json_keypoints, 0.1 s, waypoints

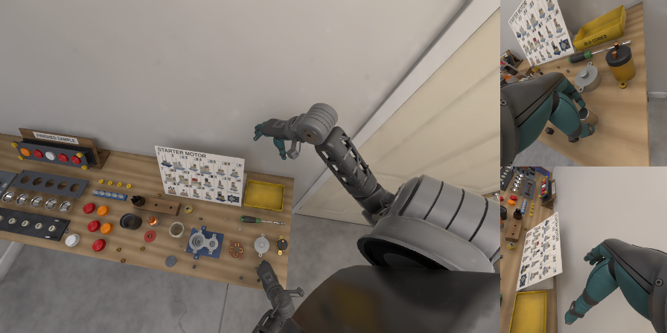R 374 -344 469, 0 0 -100, 100 0 0, 96, tips 15 -12 123, 21 106 124, 4 106 125, -13 107 122. L 109 -58 39, 0 0 -100, -94 34 0, 23, tips 15 -20 125, 15 -73 125, 7 -43 74, -10 -40 66. Base. Camera 200 -46 1027, 28 -32 -90, -75 -66 0
{"right": {"points": [374.3, -343.8, 588.6, 316.3, -343.8, 468.6, 432.3, -343.8, 468.6], "thumb": [14.9, -12.0, 123.1], "index": [21.1, 105.6, 124.2], "middle": [3.9, 106.3, 125.3], "ring": [-12.5, 106.7, 121.6]}, "left": {"points": [109.2, -57.4, 158.9, 89.3, -50.1, 38.8, 129.7, -64.9, 38.9], "thumb": [14.7, -20.2, 124.8], "index": [15.1, -73.2, 125.4], "middle": [6.5, -43.3, 74.3], "ring": [-9.8, -40.1, 66.2]}, "base": [0.0, 0.0, 0.000]}

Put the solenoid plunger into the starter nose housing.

{"right": {"points": [374.2, -344.0, 588.0, 316.2, -344.0, 468.0, 432.2, -344.0, 468.0]}, "left": {"points": [109.2, -57.2, 159.3, 94.6, -52.0, 39.2, 124.3, -62.9, 39.3], "thumb": [14.7, -28.2, 124.8], "index": [15.1, -67.1, 125.5], "middle": [6.5, -43.3, 74.0], "ring": [-9.8, -40.1, 65.9]}, "base": [0.0, -0.1, 0.000]}
